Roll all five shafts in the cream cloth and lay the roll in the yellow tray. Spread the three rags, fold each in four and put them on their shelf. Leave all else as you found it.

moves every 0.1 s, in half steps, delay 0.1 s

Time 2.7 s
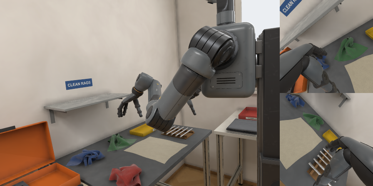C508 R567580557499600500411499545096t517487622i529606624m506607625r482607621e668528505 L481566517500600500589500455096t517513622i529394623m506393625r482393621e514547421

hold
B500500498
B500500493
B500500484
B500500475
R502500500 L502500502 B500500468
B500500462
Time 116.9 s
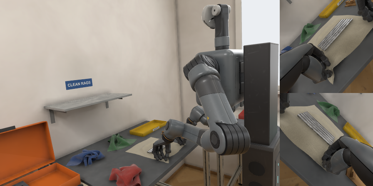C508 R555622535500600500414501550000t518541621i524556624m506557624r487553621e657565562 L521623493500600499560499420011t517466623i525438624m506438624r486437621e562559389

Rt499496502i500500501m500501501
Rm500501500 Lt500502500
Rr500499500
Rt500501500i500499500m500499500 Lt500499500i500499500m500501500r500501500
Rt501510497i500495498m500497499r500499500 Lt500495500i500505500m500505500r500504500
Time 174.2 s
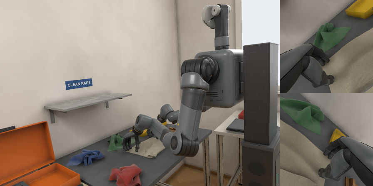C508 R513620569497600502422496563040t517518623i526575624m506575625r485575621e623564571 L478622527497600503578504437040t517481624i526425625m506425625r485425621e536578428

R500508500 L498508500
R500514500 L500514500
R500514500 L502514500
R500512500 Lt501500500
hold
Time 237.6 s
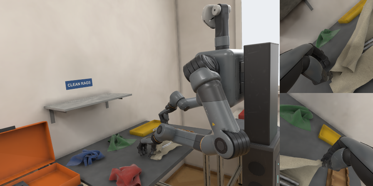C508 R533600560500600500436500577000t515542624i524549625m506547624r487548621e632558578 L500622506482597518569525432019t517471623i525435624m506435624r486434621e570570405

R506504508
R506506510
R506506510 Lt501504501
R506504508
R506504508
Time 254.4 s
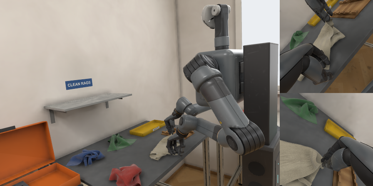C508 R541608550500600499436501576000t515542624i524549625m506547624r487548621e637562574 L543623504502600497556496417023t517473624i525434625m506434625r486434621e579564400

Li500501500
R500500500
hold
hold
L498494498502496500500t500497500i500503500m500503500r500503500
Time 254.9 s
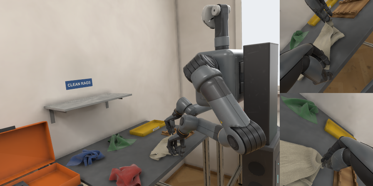C508 R541608549500600499436501576000t515542624i524549625m506547624r487548621e637562574 L543623504502600497556496417022t517473624i525434625m506434625r486434621e579564400

L494484502502492502500t500495499i500502500m500501500r501506500
L488484507502490502500t501490498i500504499m500502499r501506500
L486494511502488502500t500499500i500501500m500501500r500500499
L481500513502488502500r500498500
L481502513502488502500
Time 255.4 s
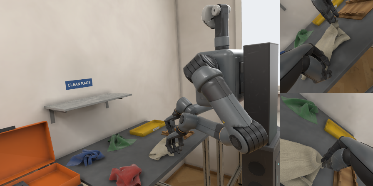C508 R541608549500600499436501576000t515542624i524549625m506547624r487548621e637562574 L540621506501600499564499423014t517468624i525437625m506436625r486438621e583565403

L486506511502490502500
L492512508502494502500t500501500
L496508504500496500500
L498502502500498500500
L500500500
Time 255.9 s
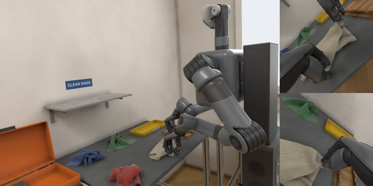C508 R541608549500600499436501576000t515542624i524549625m506547624r487548621e637562574 L538622508500600500568500427016t517469624i525437625m506436625r486437621e584566406

hold
hold
hold
L500504500
L500512500
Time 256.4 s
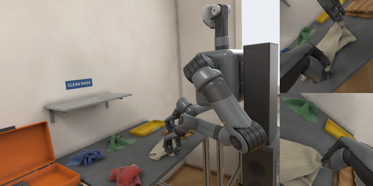C508 R541608549500600499436501576000t515542624i524549625m506547624r487548621e637562574 L538623508500600500568500427016t517469624i525437625m506436625r486437621e584566406

L500514500
L500514500
Li500499500
L500510498
L500508498m500501500
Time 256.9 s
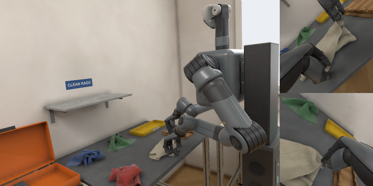C508 R541608549500600500436500576000t515542624i524549625m506547624r487548621e637562574 L538623508500600500568500427017t517470624i525437624m506437625r486437621e584566406

hold
hold
hold
Lt501499500
L500504500502500502500m500499500
L500496498506500506500
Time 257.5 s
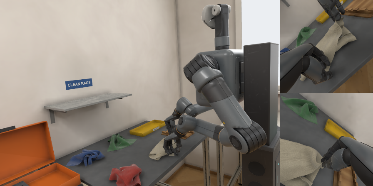C508 R541608549500600499436501576000t515542624i524549625m506547624r487548621e637562574 L538623508500600500568500427016t517470624i525437624m506438624r486437621e584566406

L500486498508500508500
L500478498512500510500
L498482498512500510500t499503500i500497500m500497500r500497500
L494490498512500510500
L488496499512500510500
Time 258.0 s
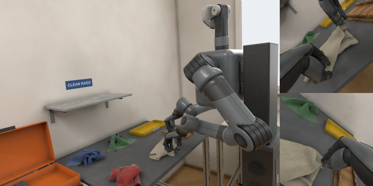C508 R541608549500600499436501576000t515542624i524549625m506547624r487548621e637562574 L537619508491599509567512427019t517470624i525435625m506435624r486435621e587562402

L488498501512500510500
L488496501512500510500t500501500
L488496499512500510500
L488498499512500510500
L488498499512500510500
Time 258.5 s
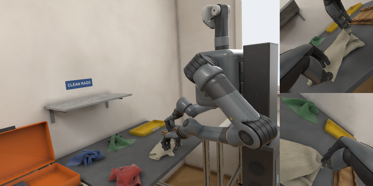C508 R541608550500600499436501576000t515542624i524549625m506547624r487548621e637562574 L534618508482596519565527429022t517472624i525434625m506434625r486434621e590559400

L490502500510500508500e512494501
L494512500506500506500e500500500
L496514500504500504500e496502500
L498508500
hold
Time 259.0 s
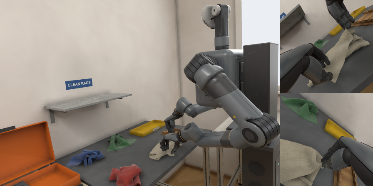C508 R541608549500600499436501576000t515542624i524549625m506547624r487548621e637562574 L532620508476594526563535431022t517473624i525434625m506434625r486434621e591558401

hold
L500500500
L498508500
L496514500
L496512500
L500510500
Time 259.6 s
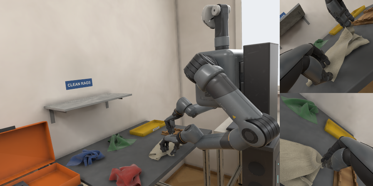C508 R541608549500600499436501576000t515542624i524549625m506547624r487548621e637562574 L531622508476594526563535431022t517472623i525434625m506434625r486434621e591559401

L500508500
hold
Lt500503501
hold
Lt501504501
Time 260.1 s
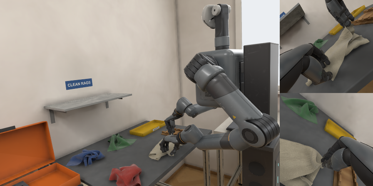C508 R541608549500600499436500576000t515542624i524549625m506547624r487548621e637562574 L531622508476594526563535431020t517471623i525434625m506434625r486434621e591559401

L498506500
Lt501505501
L500504494500502500500
L501504486t500505501
L501506482500502500500t499506501
L501508482500504500500
L501508482t498507501
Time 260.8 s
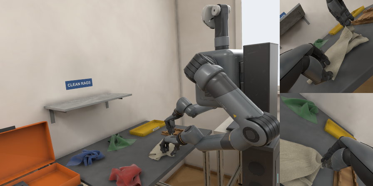C508 R541608550500600499436501576000t515542624i524549625m506547624r487548621e637562574 L531622505477593527562535430019t518469623i525434625m506434625r486434621e591557399

L499508482t498508501
L499510484494502496500t498509501
L499510486490504492500t497510502
L499510486488504490500t497512502
L499510484486502489500t496513502
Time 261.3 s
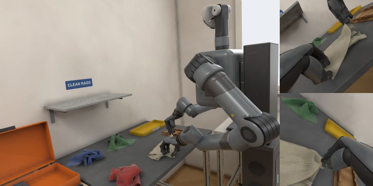C508 R541608550500600499436501576000t515542624i524549625m506547624r487548621e637562574 L531622502482596523562529427018t518468623i525434625m506434625r486434621e584556394

L498512490484502489500t496513502
L498512496486502489500t496514502
L498510498486500489500t496515502
L498510498484500489500
L498510498484500489500t497514502
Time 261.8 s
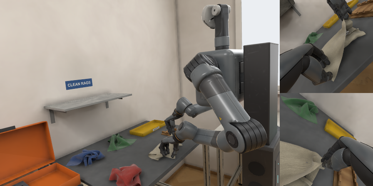C508 R541608550500600499436501576000t515542624i524549625m506547624r487548621e637562574 L531623501492599511564514424022t516472623i525434625m506434625r486434621e573560393

L500512498486500489500
L500512500486502491500t500501501i500501500m500501500r500504500
L500510498486502491500t502493498i500504499m500502499r500505500
L502510498492500494500t502492498r500505500
Lt501495499
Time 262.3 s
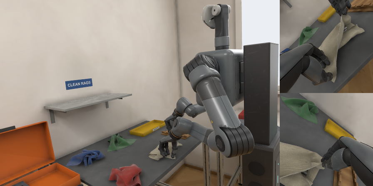C508 R541608549500600499436501576000t515542624i524549625m506547624r487548621e637562574 L531623501500600501564501423016t517469622i525437624m506435624r486439621e568564395

Lt501499500m500501500
Li500500501r500501500
hold
Lt500501501
Li500499500m500500501r500501500
Lt500502501
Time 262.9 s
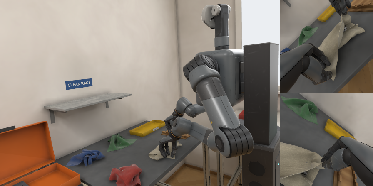C508 R541608549500600499436501576000t515542624i524549625m506547624r487548621e637562574 L530623501499600501564501423015t517468623i525438624m506436624r486440621e568564395

Lm500501500r500502500
L500508498m500501500
hold
L502510498
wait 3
Lt500495499i500503500m500502500
L500508498t502485496i499509498m500505499
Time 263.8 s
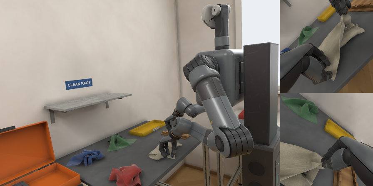C508 R541608549500600499436501576000t515542624i524549625m506547624r487548621e637562574 L530623501499600501564501423015t517469623i525437624m506437624r486442621e568564395

Lt503475490i499514495m500508497
Lt503476489i499514494m500508497r500501500
L502506498t502482492i499512495m500506498r500502500
L502508498
Lm500506498r500502500
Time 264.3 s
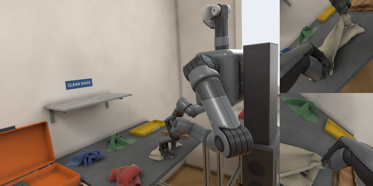C508 R541608549500600499436501576000t515542624i524549625m506547624r487548621e637562574 L530624501499600501564501423000t517455619i524443623m506443623r487444621e568564395

L500508500t503483492i499513495m500506498r500502500
hold
Li499513495m500506498
L502510498t504482492i499513495r500501500
Lm500507498
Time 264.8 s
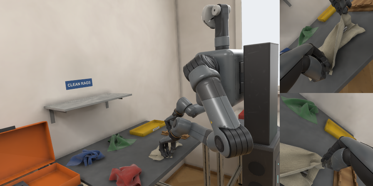C508 R541608549500600499436500576000t515542624i524549625m506547624r487548621e637562574 L530624501499600502564502423000t516455620i524444623m506444623r487446621e567564396

Lt504482491i499514495r500501500
L502508498t504481491r500501500
Lm500507497r500502500
Lt504480490i499515494m500508497
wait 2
R502492500 L498492498t504479490r500501500
R504482500502500500500 L492474500496500498500
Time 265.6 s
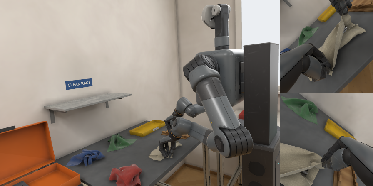C508 R541608549500600499436501576000t515542624i524549625m506547624r487548621e637562574 L530623501499600501564501423000t516455620i524446624m506445624r487448621e567564396

R506472502 L484456503i499515493m500508497
R504464504500498500500 L476448505498500498500r500501500
R498466510500494500500 L468448505498498498500
R489470516500492500500 L460452508t506479490i499514494
R479482521500492500500e489482520 L456456508498496500500m500508496
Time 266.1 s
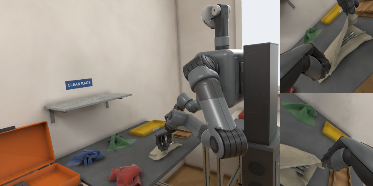C508 R541600551500600500433500574000t515542624i524549625m506547624r487548621e637560576 L524611502501600500565499424000t514454620i524448623m506445624r487450621e562567398

R471494527500492500500 L452458510i499513494
R469502529500494500500 L449464514500496502500m500509496r500501500
R471508529500496500500 L449472518500494502500i499514494
R473514529 L447484524498494500500
R475520527 L445492528498494500500i499515493
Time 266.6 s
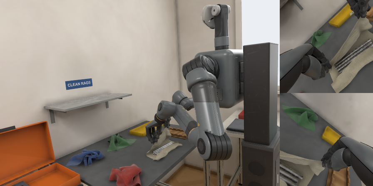C508 R533600558500600500429500570000t515542624i524549625m506547624r487548621e633557579 L509601508501600499568499427000t515452620i524447624m506446624r487451621e553573407

R475524527 L443498530500494502500t506481490
R477526527 L445506530500496502500
R479528523 L449516532m500509496
R479530521 L453526532500498500500
R479532519 L457534532
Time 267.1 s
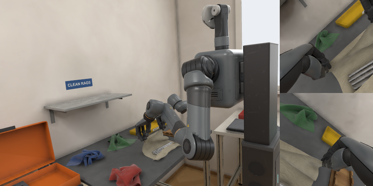C508 R526607564500600500429500570000t515542624i524549625m506547624r487548621e629558578 L495604516501600499571498429000t514451620i524448623m506447624r487451621e543576418

R479532517e486500499 L461538532r500501500e473504527
R481530515 L463538530e475502525
R490518508 L477526519r500499500e487502515
R498508502 L494508506m500509495r500497500e498500504
R502500500
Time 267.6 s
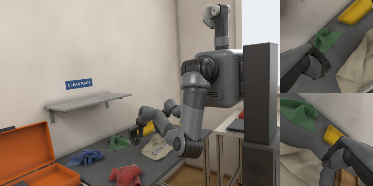C508 R522613567500600500429500570000t515542624i524549625m506547624r487548621e627558578 L487611522501600499571498430000t514451620i524448623m506446625r487451621e538577423

Lt506482491
Lt504490494i499509496m500506497
Lt503497498i500504499m500503499
Lt502502500i500501500m500501500r500498500
L502498504502502502500t500517504i501486504m500486503r499485503
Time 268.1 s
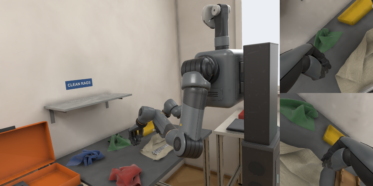C508 R522613567500600500429500570000t515542624i524549625m506547624r487548621e627558578 L487611522501600499571499430000t515453620i524448624m506446625r487448621e538577423

L504494506504504504500t499536505i503464504m500466503r497465503
L506492508504506504500t500550502i504461501m500457500r497463501
L508492510506506504500t501538500i503468497m500470498r497469497
L507492512506508504500t502522498i502485497m500485497
L507492512506508506500t501507499i501491498r499492498
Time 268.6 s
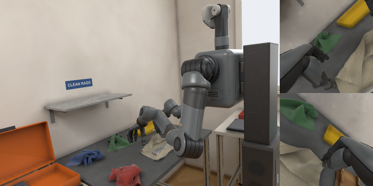C508 R522613567500600500429500570000t515542624i524549625m506547624r487548621e627558578 L488609524497600503568504426084t515504624i528405627m506402626r483405623e539577422

L507492512506508506500t501502500
L508494510506506504500
L505492512508506504500t501499500i500500499m500500499
L505492512508508504500
L507492512506508506500i500498499
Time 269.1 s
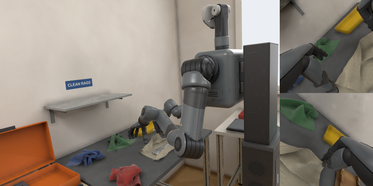C508 R522613567500600500429500570000t515542624i524549625m506547624r487548621e627558578 L490607528493599509562512422090t516507624i528401626m506400625r483400621e539577421

L507494512506508506500
L509496514508506504500
L511496514508506504500
L513498517508508504500
L515500517508508504500
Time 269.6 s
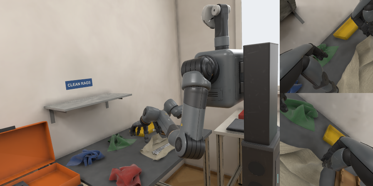C508 R522613567500600500429500570000t515542624i524549625m506547624r487548621e627558578 L492606532489598516555520419089t517506623i528403626m506400624r483400621e540577420

L517504519508506504500
L519504521508506504500
L521506521508506504500
L521506521508506504500
L521508521508506504500
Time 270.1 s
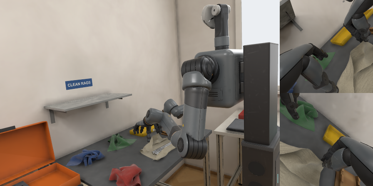C508 R522613567500600500429500570000t515542624i524549625m506547624r487548621e627558578 L498607539486596525549529417089t517506623i528403626m506400624r483400621e543578421

L521508521508506504500
L521508521508506504500
L521508521508506504500
L521508521508506504500
L521512521508504504500
